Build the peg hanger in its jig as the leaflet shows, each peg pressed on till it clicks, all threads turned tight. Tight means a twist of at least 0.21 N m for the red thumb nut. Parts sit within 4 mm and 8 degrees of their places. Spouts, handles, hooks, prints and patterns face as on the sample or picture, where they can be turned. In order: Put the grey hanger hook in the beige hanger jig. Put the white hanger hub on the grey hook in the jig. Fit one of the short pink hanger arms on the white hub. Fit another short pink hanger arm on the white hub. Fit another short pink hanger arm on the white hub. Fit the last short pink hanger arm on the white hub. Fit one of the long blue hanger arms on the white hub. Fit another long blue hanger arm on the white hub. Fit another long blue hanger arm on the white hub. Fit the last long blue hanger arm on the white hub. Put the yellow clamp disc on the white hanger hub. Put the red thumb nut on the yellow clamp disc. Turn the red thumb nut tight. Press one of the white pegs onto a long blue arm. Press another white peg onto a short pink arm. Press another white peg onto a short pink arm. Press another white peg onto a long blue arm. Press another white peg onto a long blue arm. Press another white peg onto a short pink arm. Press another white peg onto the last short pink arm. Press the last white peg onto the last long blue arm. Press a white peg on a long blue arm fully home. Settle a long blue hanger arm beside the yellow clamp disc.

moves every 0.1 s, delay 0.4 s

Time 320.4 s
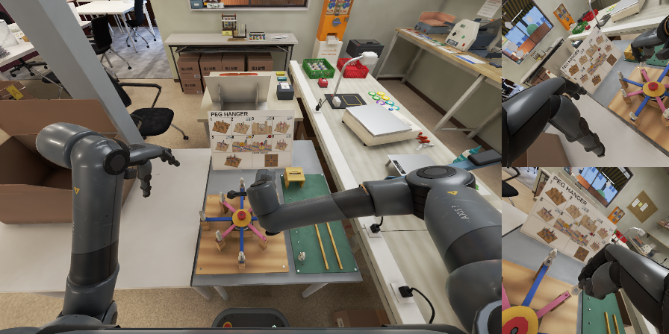C549 R508645351502598519520481596000t517541622i524550623m506559625r487542557e588575300 L437602333500600500466500406096t517513622i529394623m506393625r482393621e420619251 E500549

hold
hold
hold
hold
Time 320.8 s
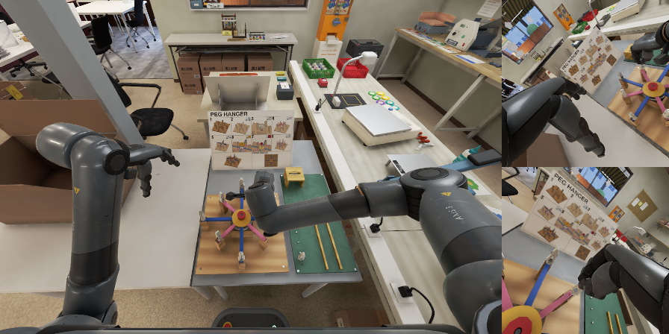C549 R507647351502598519520481596000t517541622i524550623m506559625r487542557e586576300 L437602333500600500466500406096t517513622i529394623m506393625r482393621e419619251 E500549

R498503499502502500500i499483491m500473483r500501500
R497506499503503500500
R498507499
R500506500
R502504501
R502501501
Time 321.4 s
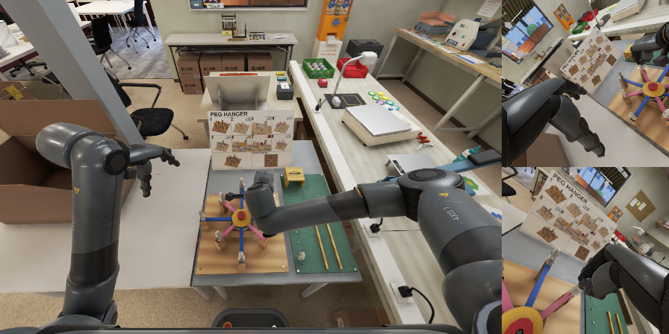C549 R506648351502598521522479595000t517541622i524550623m506559625r486543556e586577300 L437602333500600500466500406096t517513622i529394623m506393625r482393621e419619251 E500549

R500501501
R497501501
R497501498
R499500496
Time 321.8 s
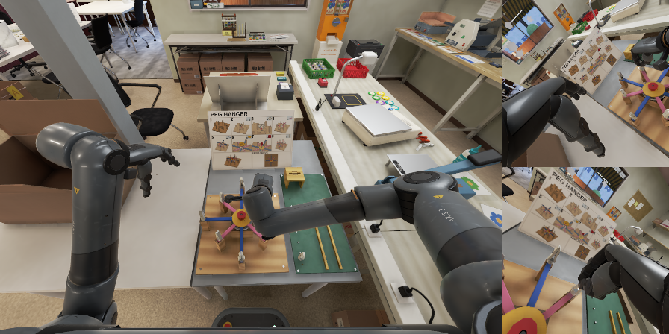C549 R506650351502598522523478595000t517541622i524550623m506559625r486543557e584579300 L437602333500600500466500406096t517513622i529394623m506393625r482393621e419619251 E500549

R502500497
R504501499
R503501501
R501502503
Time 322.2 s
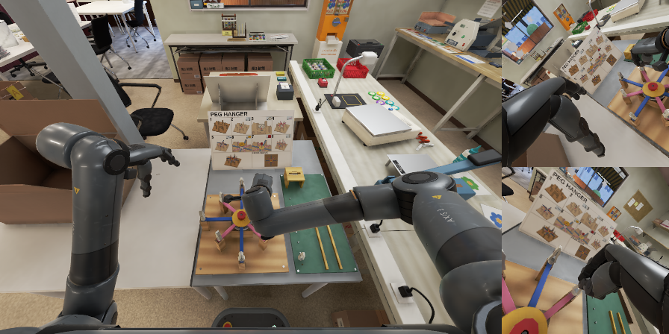C549 R506650351502598522523478595000t517541622i524550623m506559625r486543557e584579300 L437602333500600500466500406096t517513622i529394623m506393625r482393621e419619251 E500549

R499506503
R498508500
R499508498t506539476i499483492m500472482
R501507499
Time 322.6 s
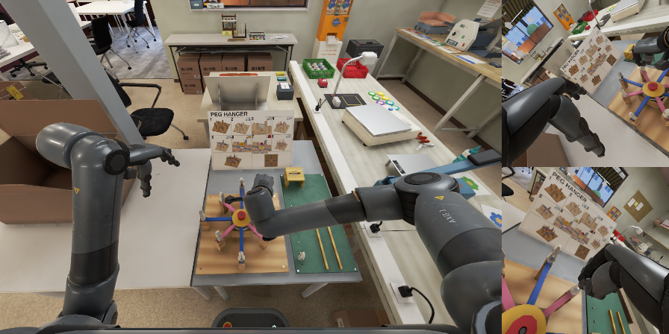C549 R507650351502598522523478595000t517541622i524550623m506559625r486543557e585579300 L437602333500600500466500406096t517513622i529394623m506393625r482393621e419619252 E500549

hold
hold
hold
R501513499e497502501
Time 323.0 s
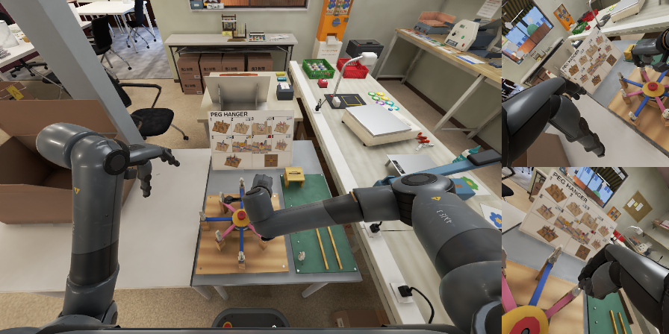C549 R506651351502597522523478595000t517541622i524550623m506559625r486543557e584580300 L437602334500600500466500406096t517513622i529394623m506393625r482393621e419619252 E500549

R501519499
R502518499
R502514499t507540475i499482490m500475487
R502511500
R501506501
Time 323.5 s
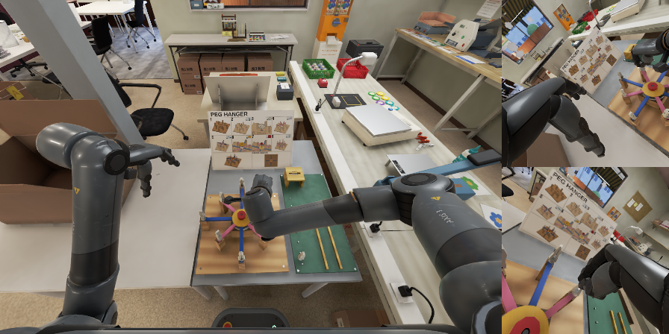C549 R506651351502597523523477595000t517541622i524550623m506559624r486543557e584580301 L437602334500600500466500406096t517513622i529394623m506393625r482393621e419619252 E500549

R501502501
R501498500
R501497500
hold
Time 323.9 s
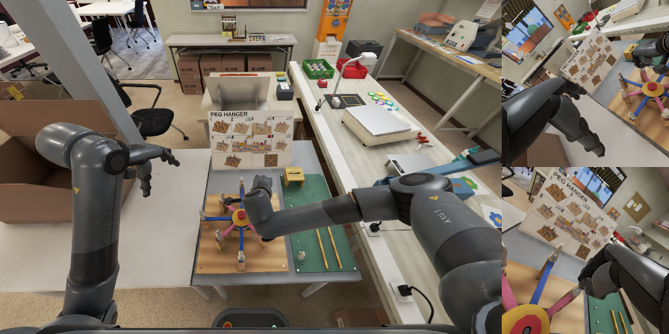C549 R506652352502597523523477595000t516541622i524550623m506559625r486543557e583580301 L437602334500600500466500406096t517513622i529394623m506393625r482393621e419619253 E500549

Rt508541474i498481489m500474485
hold
hold
R500501500t506532483i499486493m500480490
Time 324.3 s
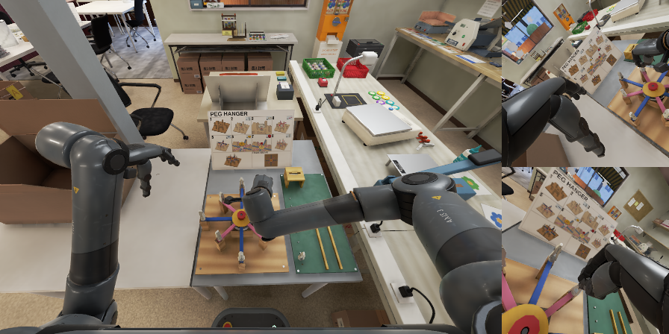C549 R506651351502598522523478595000t516541622i524549623m506559625r486543557e584579300 L437602333500600500466500406096t517513622i529394623m506393625r482393621e419619252 E500549

Rt502512496i500495498m500493497
R500501500t500499500i500501500m500501500
Rt500499500i500501500
Rt500499500i500502500m500501500
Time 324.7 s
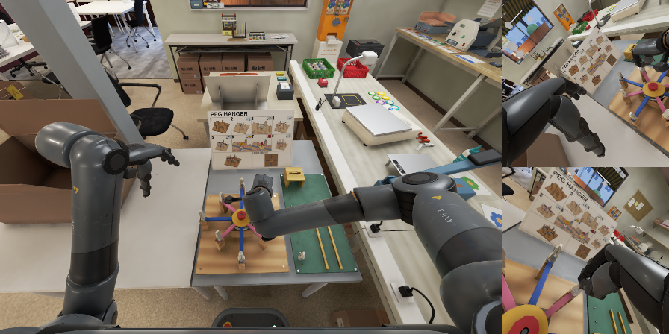C549 R506651351502598522523478595000t516541622i524549623m506560625r486543557e584579300 L437602333500600500466500406096t517513622i529394623m506393625r482393621e419619252 E500549

R500499500t500499500i500502500m500501500
R500491500t500495500i501508500m500505499r500499502
R501482498t500490500i501514500m500507498r500499505e504490502
R507478490500501500500i501512501m500505498r500499505e510488500
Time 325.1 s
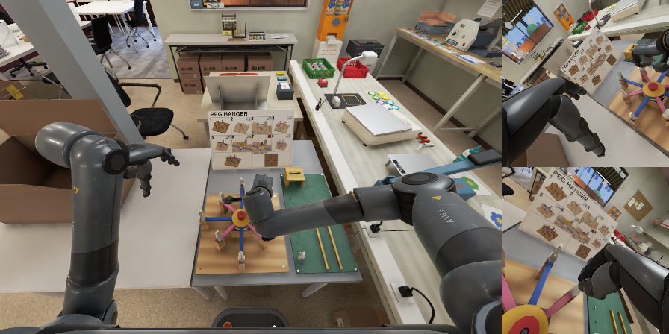C549 R506651351502598522523478595002t516538623i524551623m506562626r486543557e584579300 L437602333500600500466500406096t517513622i529394623m506393625r482393621e419619252 E500549

R515481479500503500500i501507501m500500499r500499505
R525493466499509499500t501498500i500502501m500497500r500499505
R532506457498514499500t501500501r500499504e517510484
R535516452498518500500r500499503e515516481
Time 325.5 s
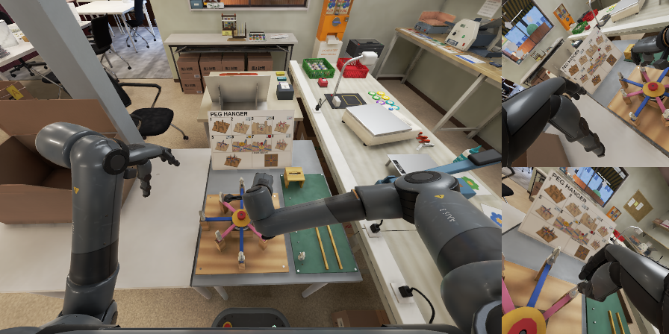C549 R506648351502598522523478595012t516534623i525558623m506566625r487542558e585578300 L437602333500600500466500406096t517513622i529394623m506393625r482393621e419619251 E500549

R536520451499519500500t500501500i500498500m500498500e514518479
R536524451498520499500t500504499e513521476
R535525452498520499500t502519494i499491498m500491497r500500499e512522474
R532526456498518500500t500502500i500499500m500499500r500500501e510519475
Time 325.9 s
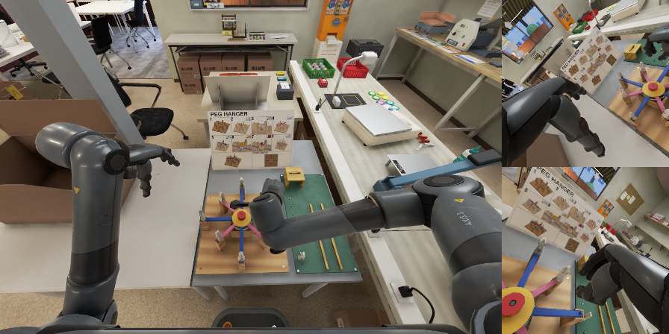C549 R516644338505598520534479592021t517528623i525565624m506566624r487541565e592578296 L437602333500600500466500406096t517513622i529394623m506393625r482393621e419619252 E500549

R528525461498516500500t502516495i499492498m500492497r500500499
R523523469499511499500t499492503i500503501m500503502r500500501
R516521477499506499500t500505498i500496499m500496499r500500499
R510518487499503500500t499490503i500504501m500504502r500500501
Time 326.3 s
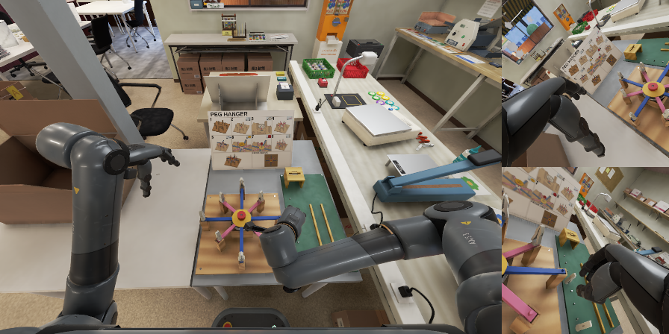C549 R531653317510598516558482579012t517534622i525562624m506562624r487540566e599586286 L437602333500600500466500406096t517513622i529394623m506393625r482393621e419619251 E500549

R505515493t499493502i500503501
R502511498
R500508499
hold
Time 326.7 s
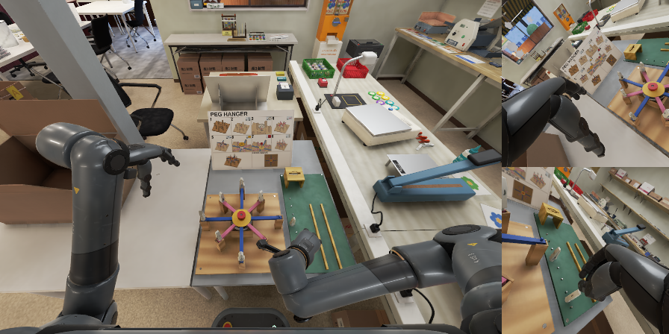C549 R541662305512598513570482569003t518540621i525559624m506559623r487540566e602591277 L437602333500600500466500406096t517513622i529394623m506393625r482393621e419619252 E500549

hold
hold
hold
hold
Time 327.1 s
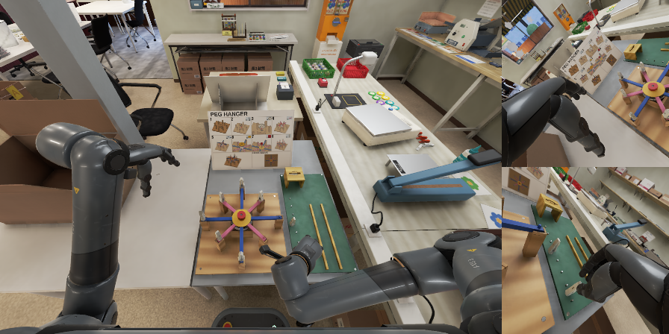C549 R543668302512599512572483568014t517532624i525562625m506562624r487540567e602593275 L437602333500600500466500406096t517513622i529394623m506393625r482393621e419619251 E500549

R500494501e501496504
R500489500500497500500e504491505
R501490500500483500500e511481504
R502495499501468500500e519469504
R502498499501459500500e523460503
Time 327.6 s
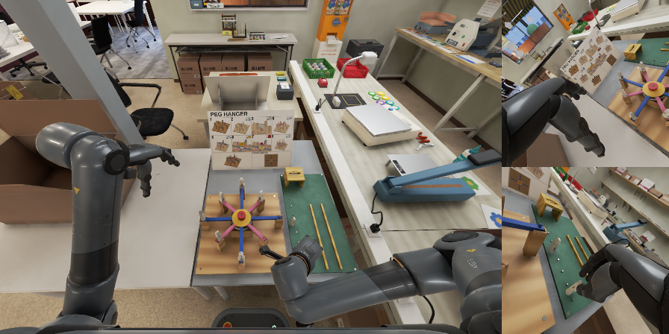C549 R543668302512599512572483568014t516531624i525562625m506562624r487540567e602593275 L437602333500600500466500406096t517513622i529394623m506393625r482393621e419619251 E500549

R502500499500456500500
R502500500499455500500e526457486
R502501499499456501500e527460476
R502501498500455501500
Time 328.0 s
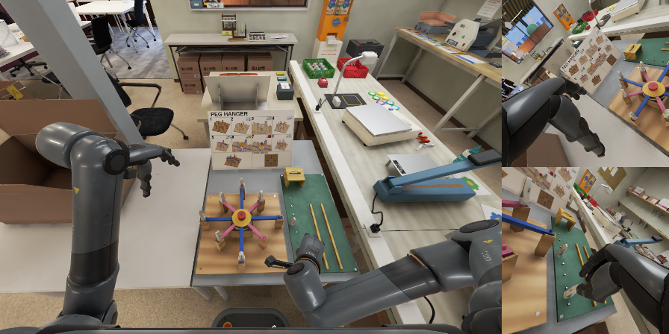C549 R543665302509598515553483583014t517531624i525562625m506562624r487540567e607585277 L437602333500600500466500406096t517513622i529394623m506393625r482393621e420619251 E500549

R503502499500457500500
R504505499500469500500
R504508500499484500500
R502508501499494500500
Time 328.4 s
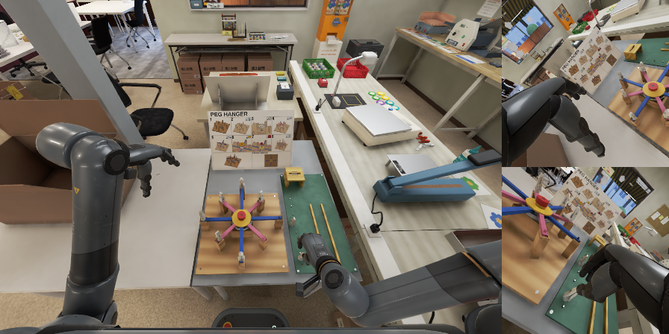C549 R543665302497598517485482597014t517531624i525562625m506562624r487540567e617568273 L437602333500600500466500406096t517513622i529394623m506393625r482393621e419619251 E500549

R501507500
R500504499
hold
hold
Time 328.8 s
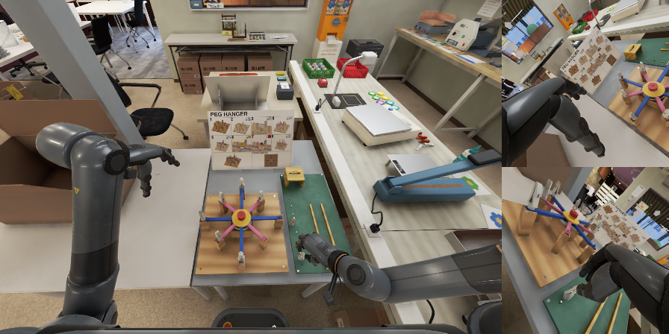C549 R544667301492598515450482585014t517531624i525562625m506562624r487540567e621558269 L436602333500600500466500406096t517513622i529394623m506393625r482393621e419619251 E500549

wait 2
R500502500
R499505500500501501500
R499508500
R500511500
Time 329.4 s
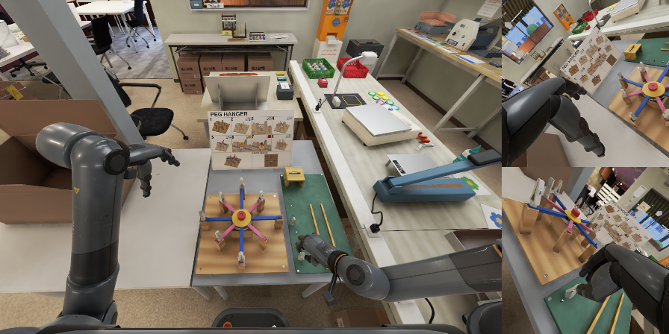C549 R544669301491599515449483584014t517531624i525562625m506562624r487540567e621559269 L437602333500600500466500406096t517513622i529394623m506393625r482393621e419619251 E500549

R500511500
R500508500t500504500i500497500m500497500
R500505500t500506500i500495500m500495500
hold
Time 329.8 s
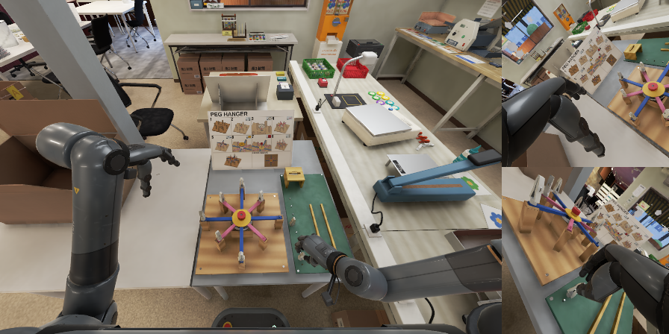C549 R544671301491598515450482585014t517531624i525562625m506562624r487540567e620561270 L437602333500600500466500406096t517513622i529394623m506393625r482393621e419619251 E500549

R500501500t500501500i500495500
Ri500495500m500500499
Ri500495500
Rt501510497i500496498m500495498
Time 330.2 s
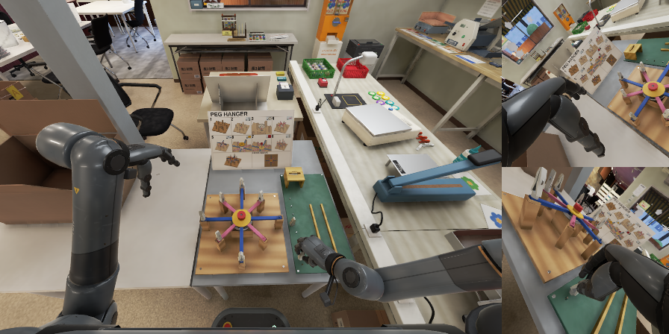C549 R544674301490598515450482585008t517535624i525559625m506559625r487540567e619564271 L437602333500600500466500406096t517513622i529394623m506393625r482393621e419619251 E500549

Rt503527488i499489494m500486494r500500497
Rt505535483i499486492m500483491
R500498500t504532484i499488494m500483491r500500497
R499490500t504530486m500482491r500500497
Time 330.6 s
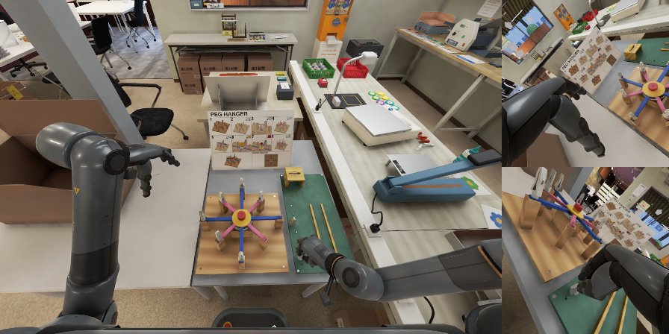C549 R544674301491598515450482585006t517534624i524554625m506559624r487540567e619564271 L437602333500600500466500406096t517513622i529394623m506393625r482393621e419619251 E500549

R497481501500499500500r500500497
R489472503500493500500r500500497e504479499
R479465506500484501500m500481490r500500497e502476501
R466461510500473501500e500474506
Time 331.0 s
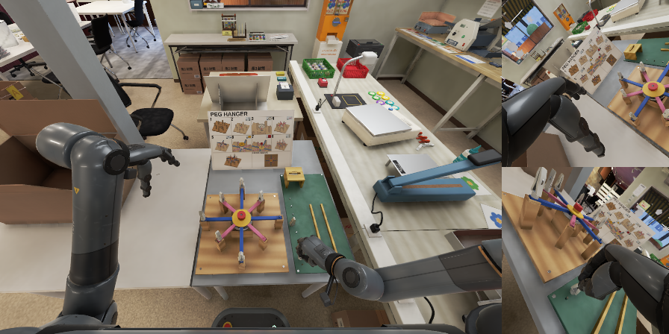C549 R544674301491598515450482585000t517539623i524551623m506559624r487540564e619564271 L437602333500600500466500406096t517513622i529394623m506393625r482393621e419619251 E500549

R458461512500465501500t505533482i499487494m500479488r500501497e495480512
R462469511500468501500t506537479i499485493m500477487e495491510 Le499500499
R472479509499476501500t507540475i499483491m500475485e500509499 Le500500500
R477484507499480500500r500501499e504525489
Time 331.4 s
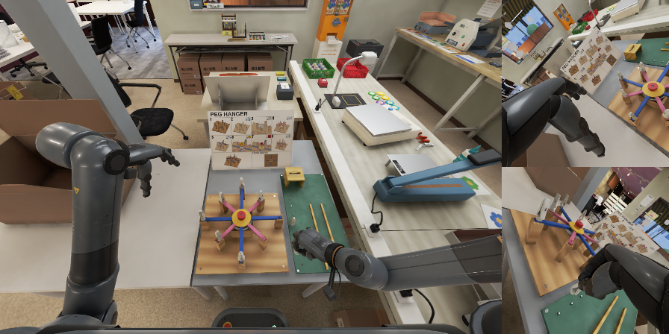C549 R538661303488598513437482575000t517540623i524551623m506559625r487540560e621556270 L437602333500600500466500406096t517513622i529394623m506393625r482393621e419619252 E500549

R478486507499482500500e502529492
R473485507499483501500r500501499e494525506
R472488508500485501500e489517516
R478498507500491501500t506536479i499485493m500476486r500501499e489512516
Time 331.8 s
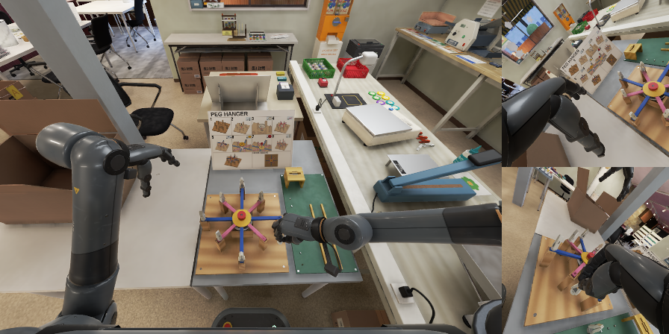C549 R523649307483598507412481543000t517540622i524551623m506559625r487541557e620552272 L437602333500600500466500406096t517513622i529394623m506393625r482393621e420619251 E500549

R487506504t506537478i499485492m500475485e491510511
R496509501t505531483i499488494m500478488e496508504
R500507499t504528486i499490495m500480489e498505501
Re500503499
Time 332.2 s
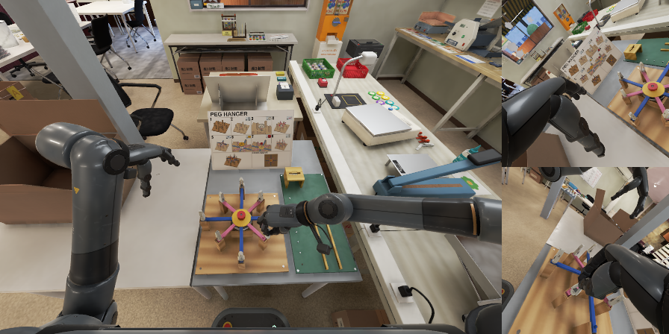C549 R512644310481598502404481521000t517540622i524550623m506559625r486542557e618562274 L437602333500600500466500406096t517513622i529394623m506393625r482393621e419619252 E500549

hold
hold
hold
hold
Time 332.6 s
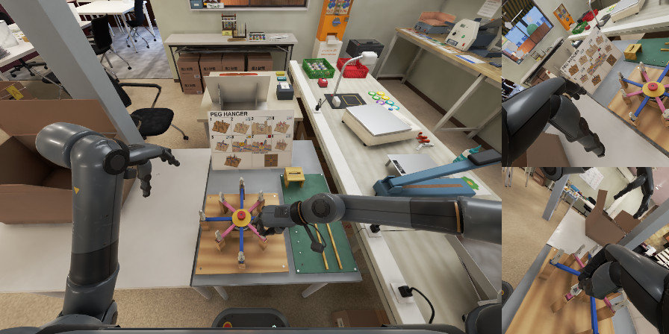C549 R510647311481598502404481521000t517540622i524551623m506559625r486543556e615566277 L436602333500600500466500406096t517513622i529394623m506393625r482393621e419619252 E500549

hold
hold
hold
R500503501502502501500
R501506501503504502500
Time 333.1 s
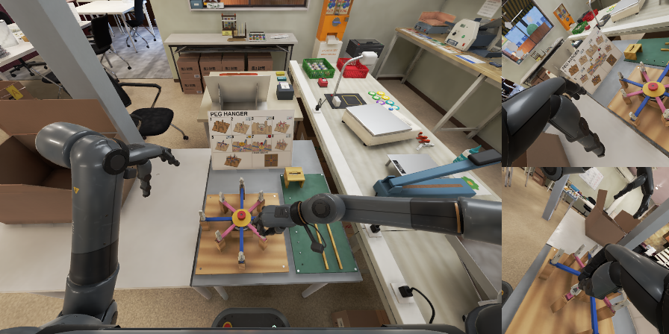C549 R510647311481598502404481521000t517540623i524551623m506559625r486543556e616566277 L437602333500600500466500406096t517513622i529394623m506393625r482393621e419619252 E500549

R501507500502503502500
R500506500
R499504501
R498501502
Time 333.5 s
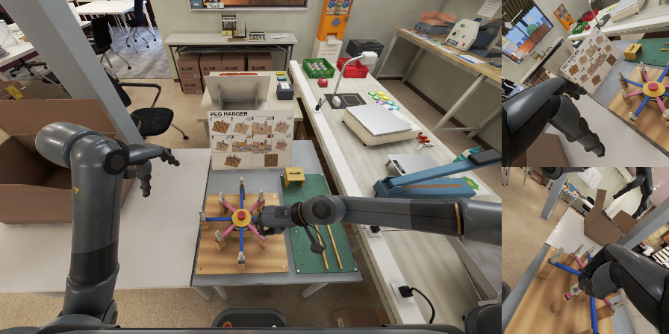C549 R510648311480598504405479522000t517540623i524551623m506559625r486543556e616566276 L437602333500600500466500406096t517513622i529394623m506393625r482393621e419619252 E500549

R498501499t504532483i499488495m500477487
R499501497t505536479i499486493m500475485
R502501497t506539476i499484492m500473483
R504501498
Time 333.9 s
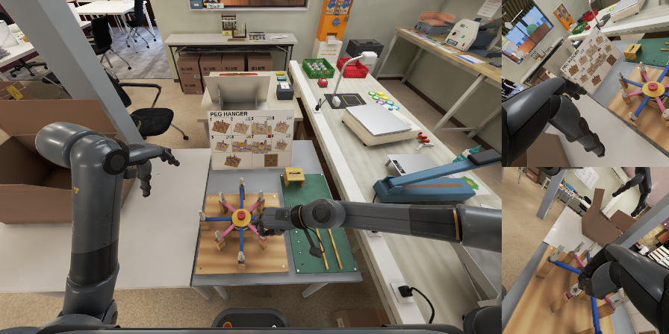C549 R510650312478597505405478524000t517540623i524551623m506559625r486543556e616568275 L436602333500600500466500406096t517513622i529394623m506393625r482393621e419619252 E500549

R503501501
R501501503i499485492
R499502503
R497503501
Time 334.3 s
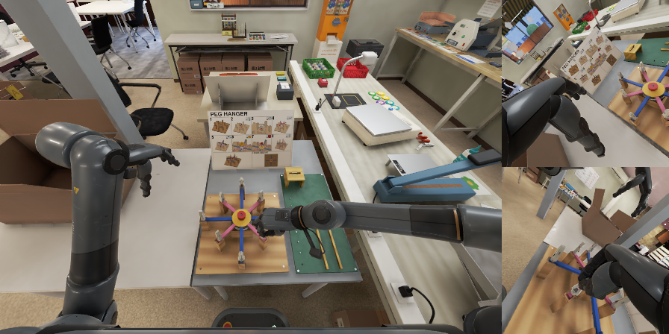C549 R510650311478597505405478524000t516540622i524550623m506559625r486543556e616568275 L437602333500600500466500406096t517513622i529394623m506393625r482393621e419619252 E500549

R498505500
R501508499
R502508499
hold
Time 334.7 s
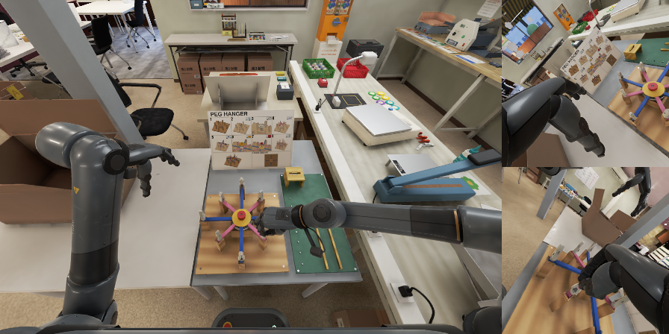C549 R510650312478597505405478524000t516540622i524550623m506559625r486543556e616569275 L437602333500600500466500406096t517513622i529394623m506393625r482393621e419619252 E500549

hold
hold
Ri499486493m500472482
hold
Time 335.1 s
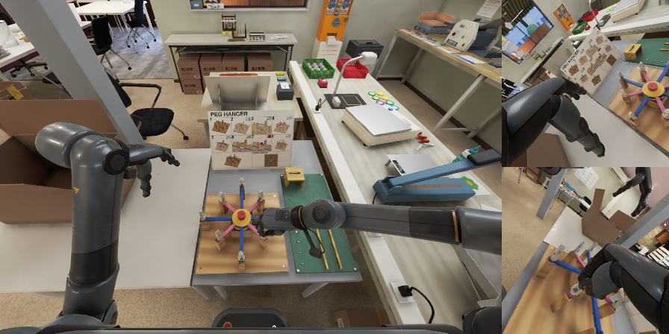C549 R510650312478597506405477523000t516541622i524550623m506559625r486543556e616569275 L437602334500600500466500406096t517513622i529394623m506393625r482393621e419619252 E500549

hold
R501512500
R502517500
R502517500t508539475i499483491m500476487
R501512500
R501509500
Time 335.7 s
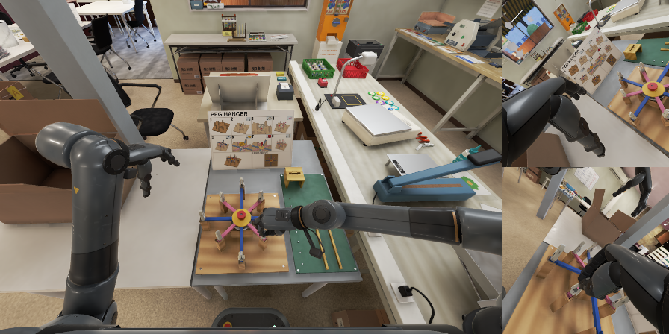C549 R510650312478597506405477523000t516541622i524550623m506559625r486543556e616569275 L437602333500600500466500406096t517513622i529394623m506393625r482393621e419619252 E500549

R500505500
R500501500
R500498500
R500497500
